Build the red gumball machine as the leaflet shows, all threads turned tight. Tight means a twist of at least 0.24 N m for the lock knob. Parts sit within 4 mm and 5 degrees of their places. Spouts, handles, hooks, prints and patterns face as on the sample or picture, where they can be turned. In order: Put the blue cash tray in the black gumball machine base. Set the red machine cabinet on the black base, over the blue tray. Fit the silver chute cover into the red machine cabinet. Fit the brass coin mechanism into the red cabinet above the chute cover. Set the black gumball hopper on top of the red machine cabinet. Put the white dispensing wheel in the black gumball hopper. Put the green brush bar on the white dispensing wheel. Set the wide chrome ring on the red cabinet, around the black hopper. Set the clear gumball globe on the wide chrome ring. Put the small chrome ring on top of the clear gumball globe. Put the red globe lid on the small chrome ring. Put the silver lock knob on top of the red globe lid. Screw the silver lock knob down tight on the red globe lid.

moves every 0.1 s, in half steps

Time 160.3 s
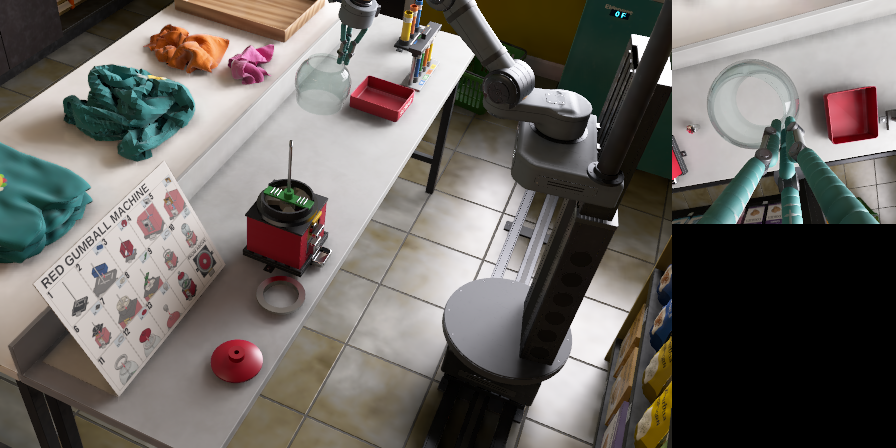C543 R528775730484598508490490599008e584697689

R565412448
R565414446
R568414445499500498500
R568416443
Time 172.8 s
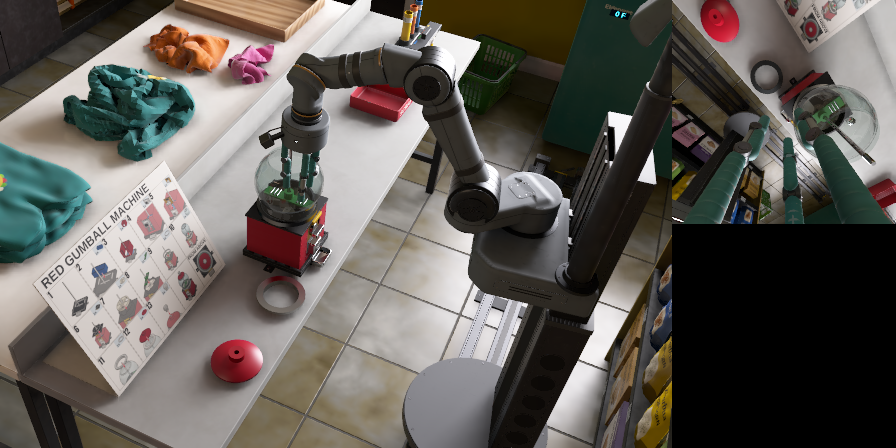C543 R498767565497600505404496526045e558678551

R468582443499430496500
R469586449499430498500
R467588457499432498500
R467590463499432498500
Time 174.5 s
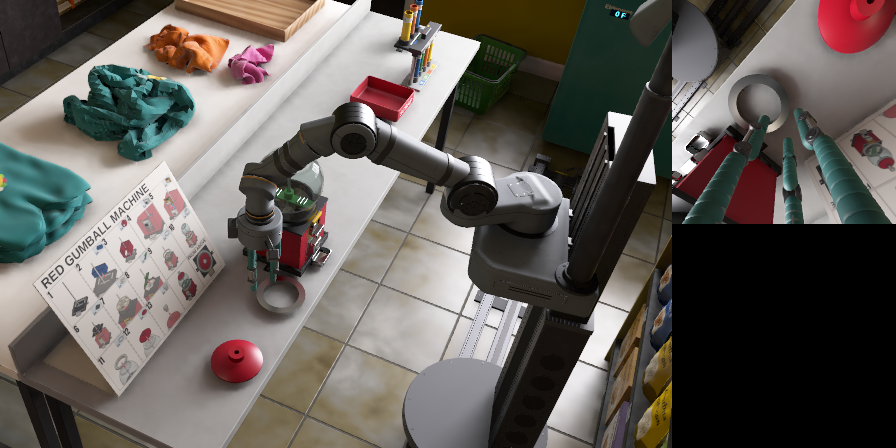C543 R479821548500600500459500409045e525710548

hold
hold
R498508499
R498518501
R496534501
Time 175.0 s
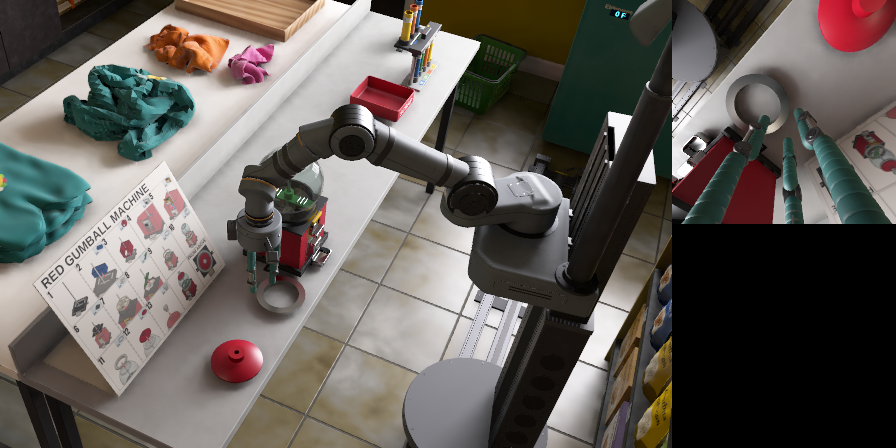C543 R479824548500600500459500409045e524711548

R496546501
R496554501
R498552501
R498538501
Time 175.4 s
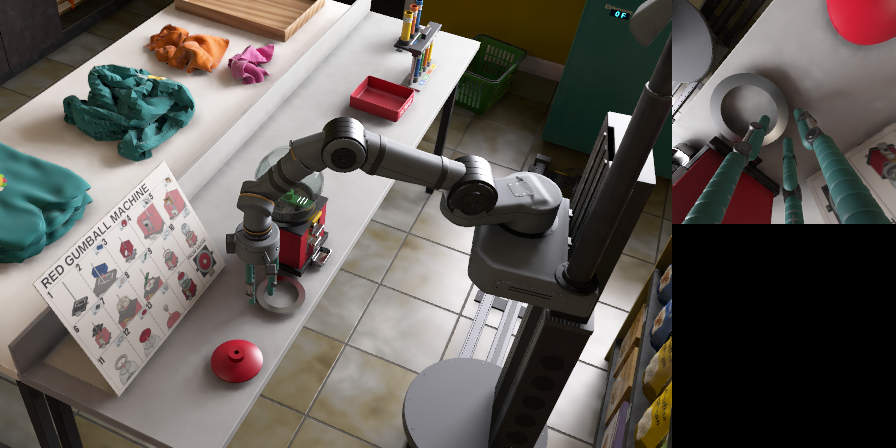C543 R478835548501600500459501409045e521719548

R500524500
R498510499
hold
R500500500
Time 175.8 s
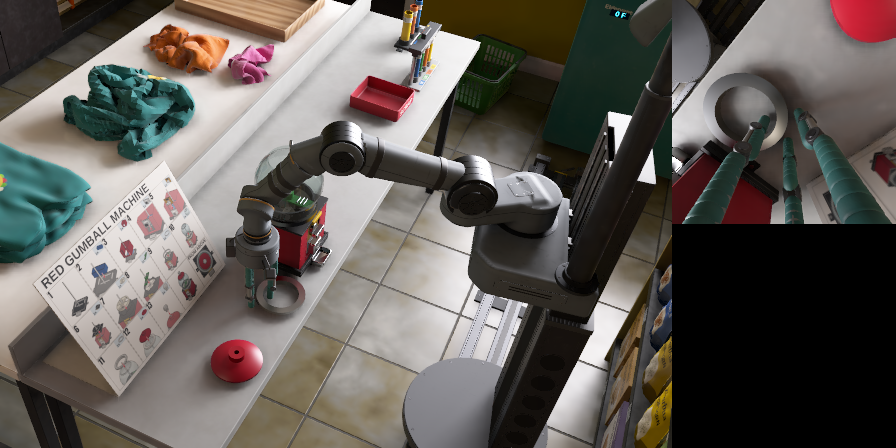C543 R478837548500600500459500409045e520722548

R502500501500500500468
hold
hold
hold
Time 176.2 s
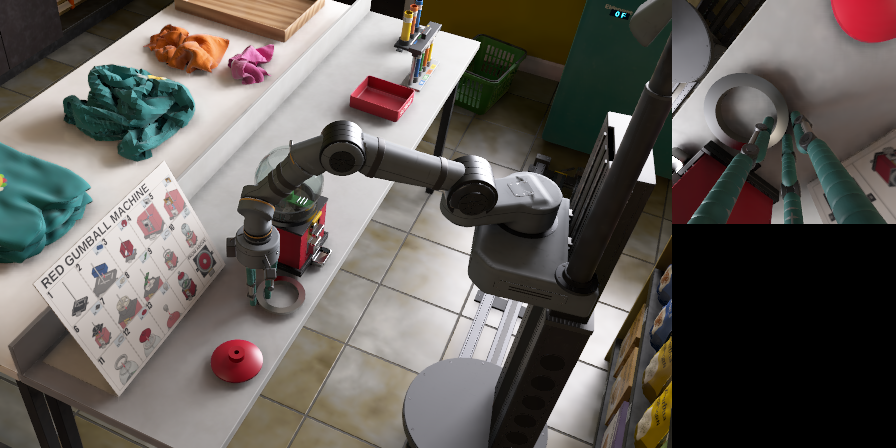C543 R478837548500600500459500409028e520722548

hold
hold
hold
hold
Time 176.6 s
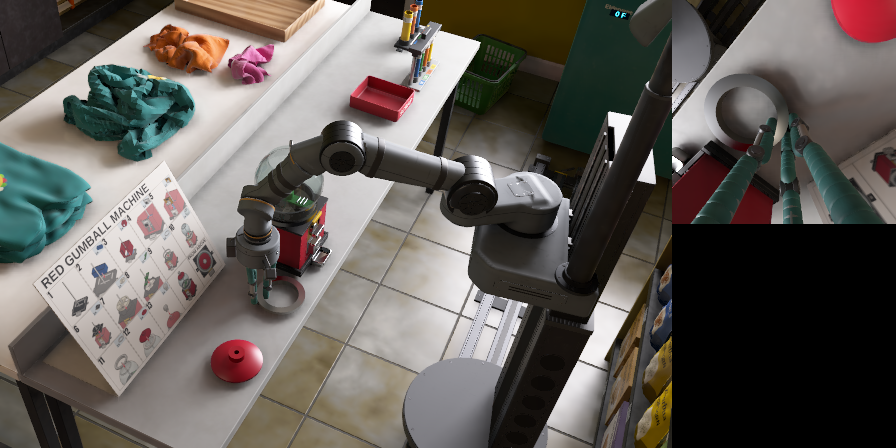C543 R478837548500600500459500409022e520722548

hold
hold
R500488500
R500474500500498500500
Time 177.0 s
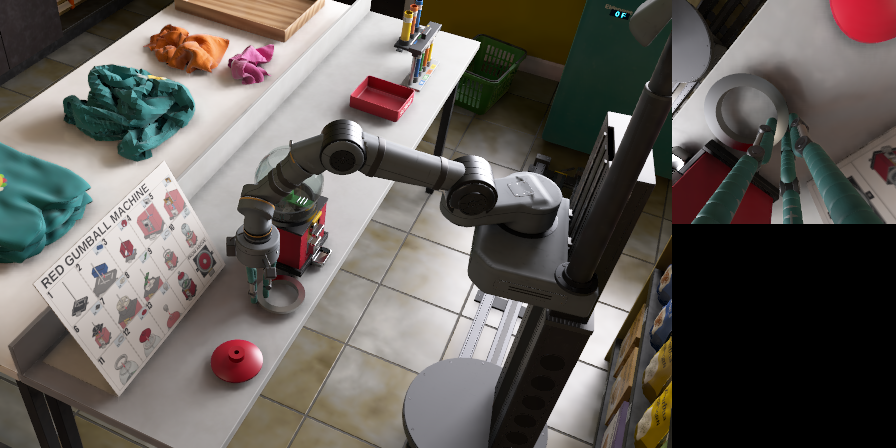C543 R478835548500600500459500409022e521721548

R499448496500490500500
R501426490498482499500
R499402487498476499500
R500388485501470498500
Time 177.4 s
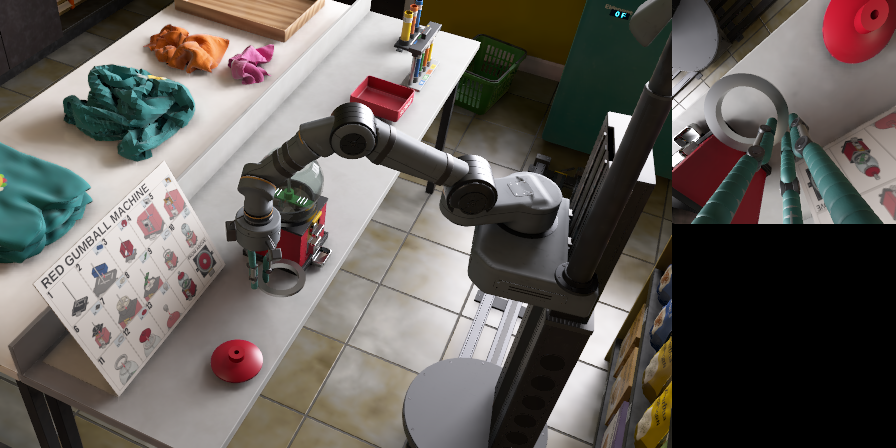C543 R478818546499600500473499404022e525710548

R499380487501468498500
R499380489501468498500
R499380496501468498500
R500380500501466498500
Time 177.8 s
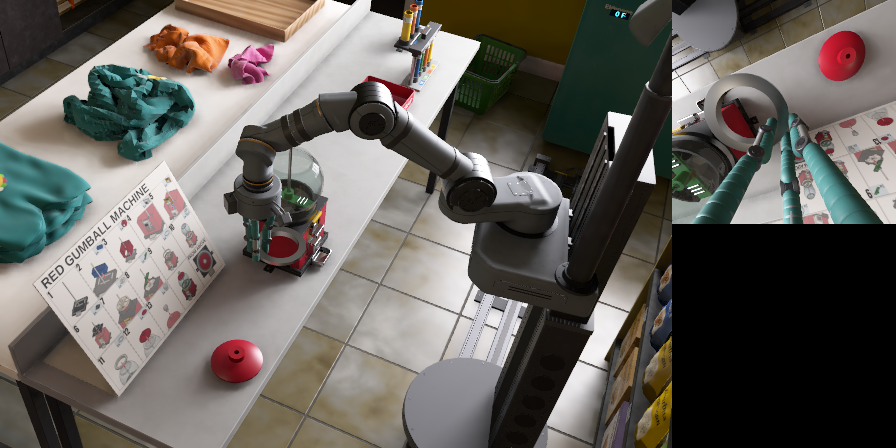C543 R478792545499600500497500400022e532697548

R500380506499468498500
R502382515498468499500
R505384526500468500500
R508388538501466498500
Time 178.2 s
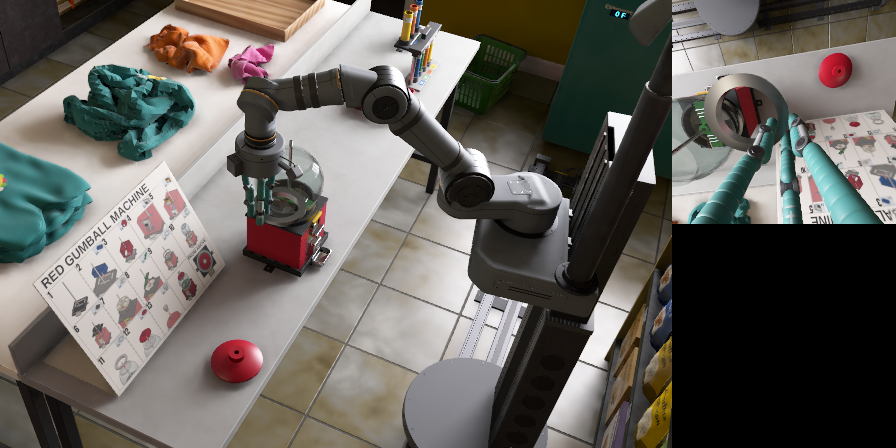C543 R478767549499600500521500402022e538690551

R514396554499466498500
R517408570499468498500
R525426586501468498500
R529446596501468498500
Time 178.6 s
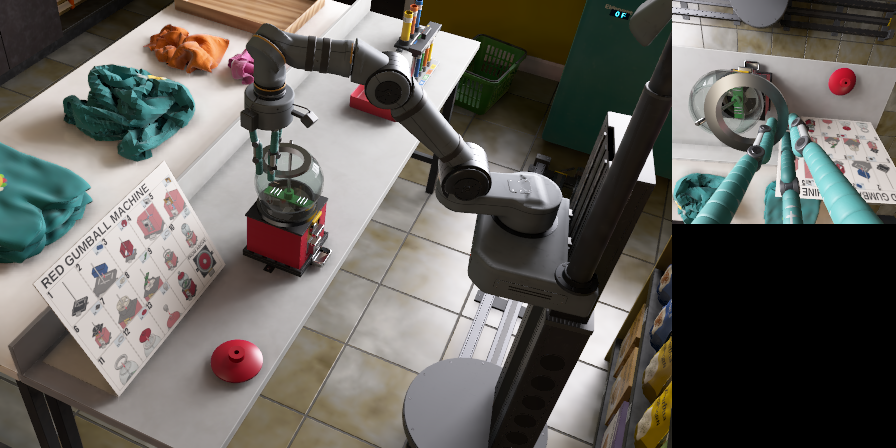C543 R482750562500600500541500409022e540688561

R528470599500470500500
R524494592501474498500
R518516568501482498500
R511532541501488498500
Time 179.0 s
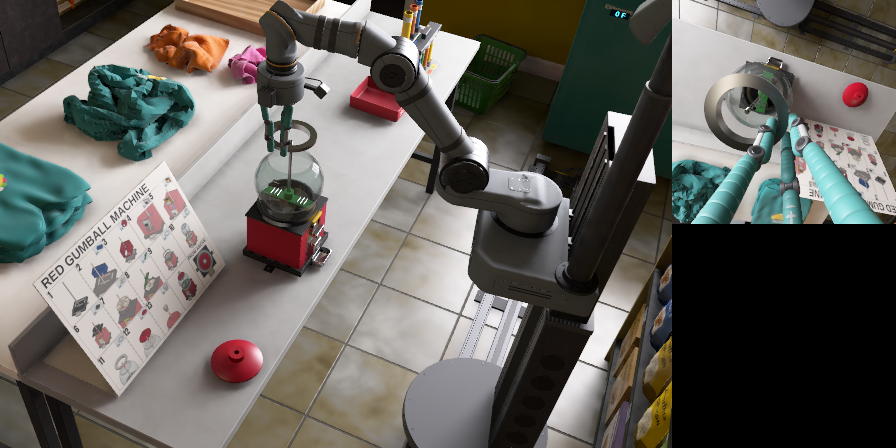C543 R487747581500600499557499418022e544686572

R505550518
R502560507e509492492
R500552500
R499534498
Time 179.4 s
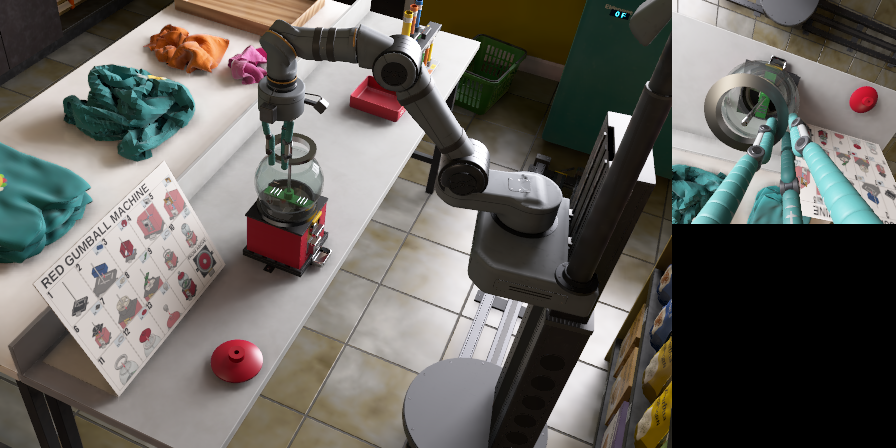C543 R487760583501600500559499420022e545684572

R500516500
hold
hold
hold
hold
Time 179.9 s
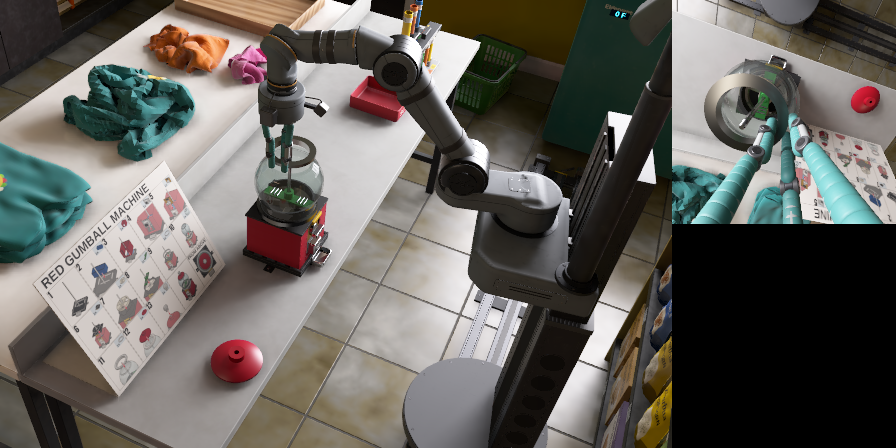C543 R487761583500600500559500420022e545684572

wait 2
R501500498502500501500
R500500494
R500502492502500501500
R499506496502500501500
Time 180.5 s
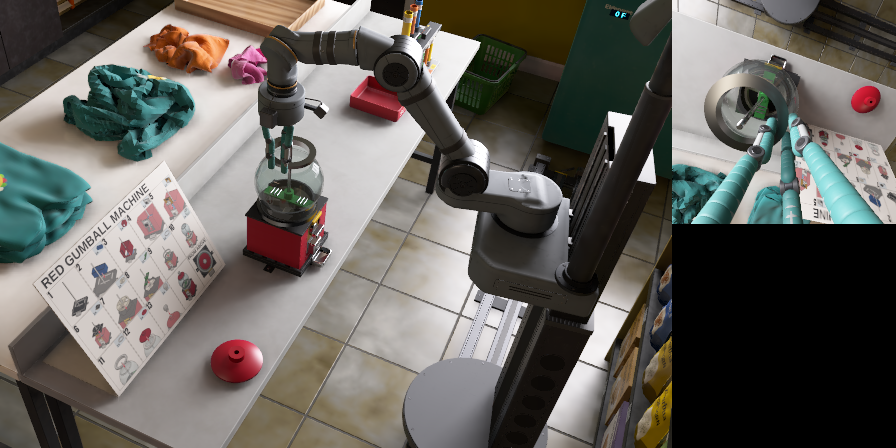C543 R487761582500600501559501420022e545684571

R500508500
R499508502
R500508500
R500510500
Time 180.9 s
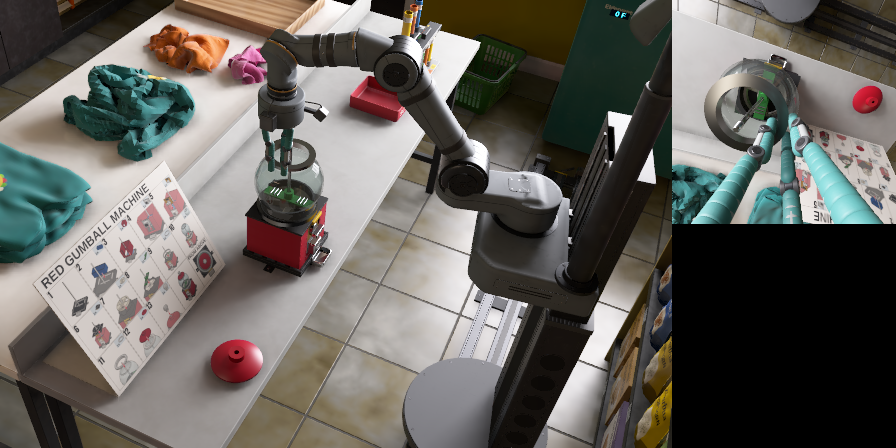C543 R487763582500600501559501420022e545684571

R502510501
R502510501
R500508500
R500508500
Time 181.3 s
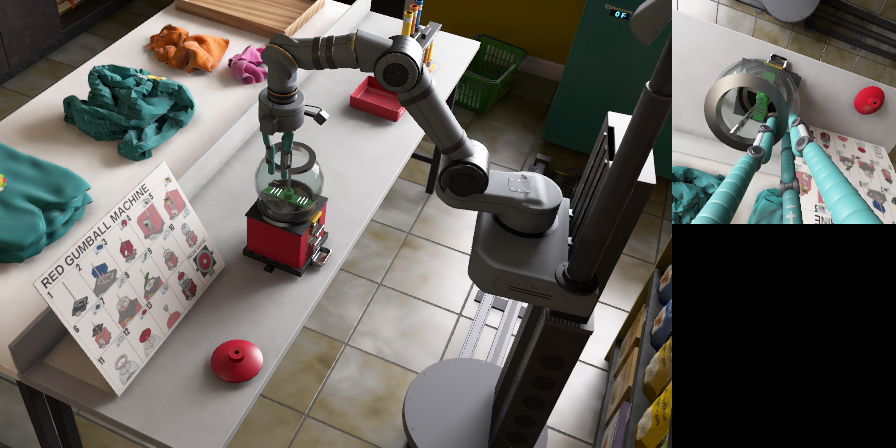C543 R487765582500600501559501420022e545684570

R500508500
hold
R500500500
hold
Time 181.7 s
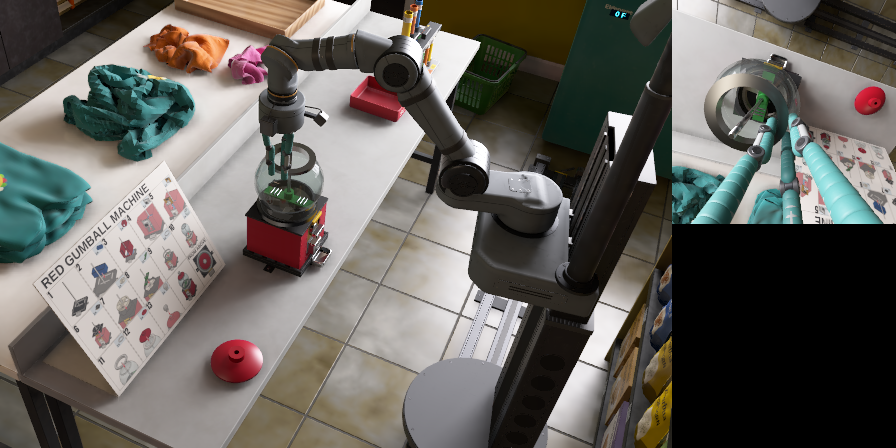C543 R487766582500600501559501420022e545684570

hold
hold
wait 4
R500502500500500500516
hold
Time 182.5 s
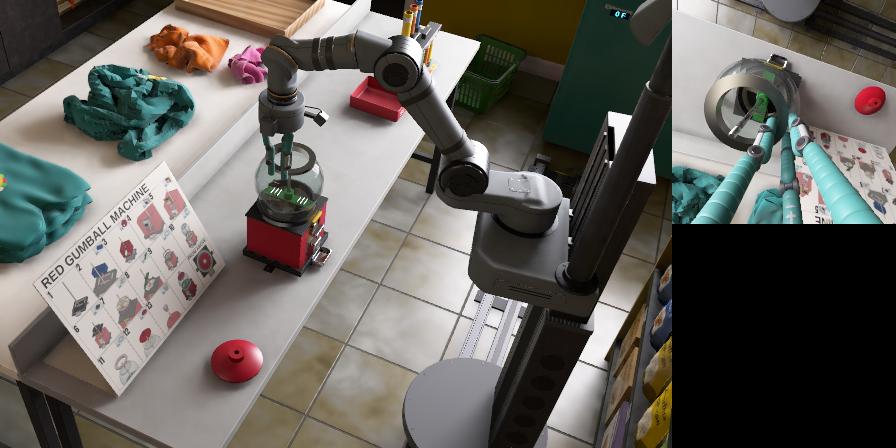C543 R487766582500600501559501420024e545684570

hold
hold
hold
hold
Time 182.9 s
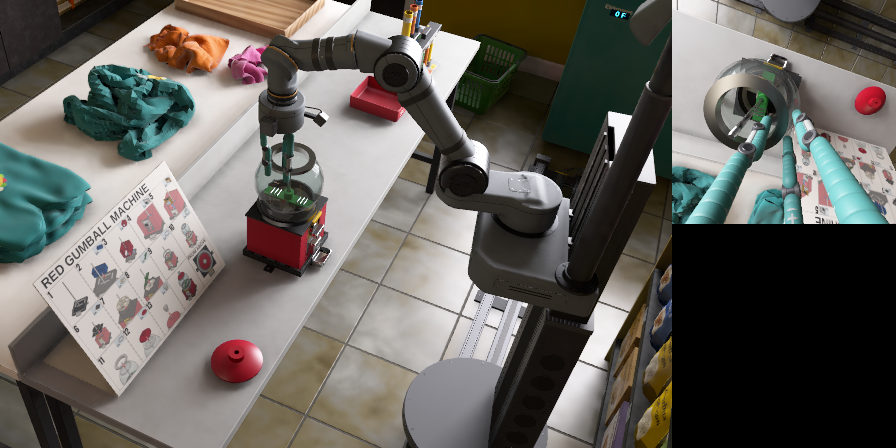C543 R487766582500600501559501420038e545684570

R498488499
R499474498
R498464487500498500500
R495462474500494500519
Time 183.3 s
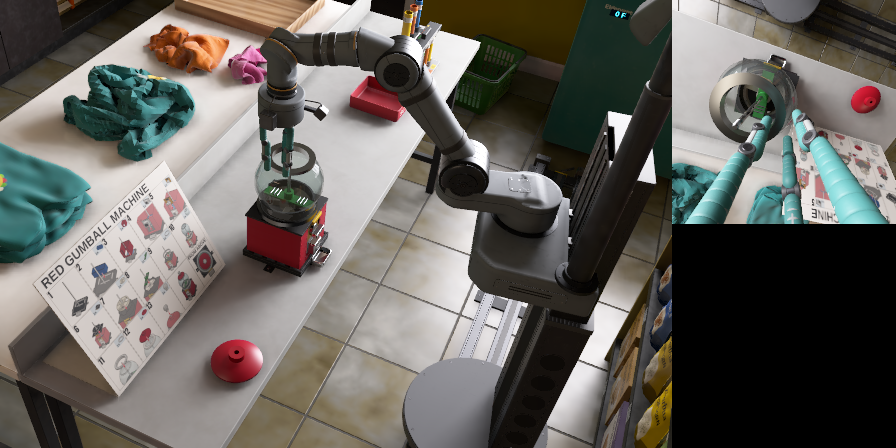C543 R487760580499600501560501420038e546684570

R489484451500492500500
R484512431500488500500
R481540413500486500500
R480554403500484500500
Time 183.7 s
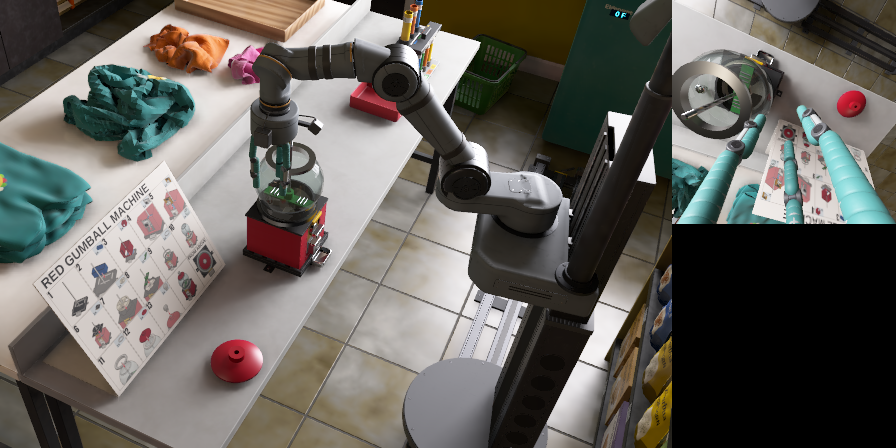C543 R484764565499600501567501426057e544685563

R479564398500482500500
R479568400500482500500
R480570403498482499500
R480572403498482499500
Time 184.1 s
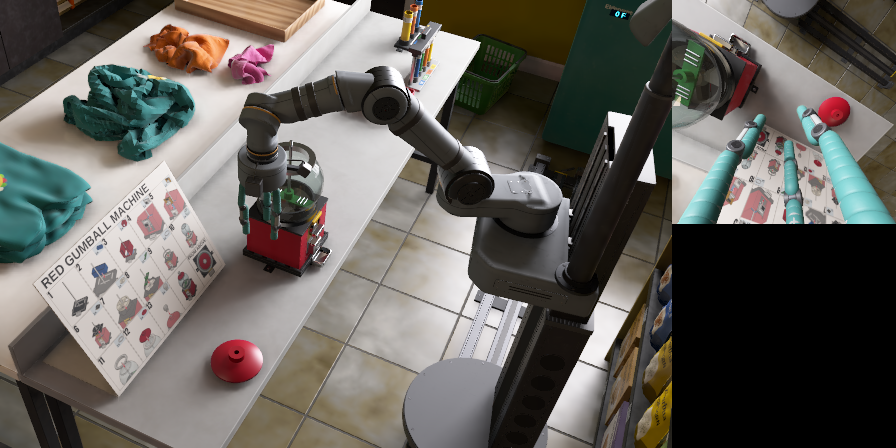C543 R480779543501600501576500436057e537690551

R480574403499484502500
R480574405499484502500
R480574405498482501500
R477576406498482501500
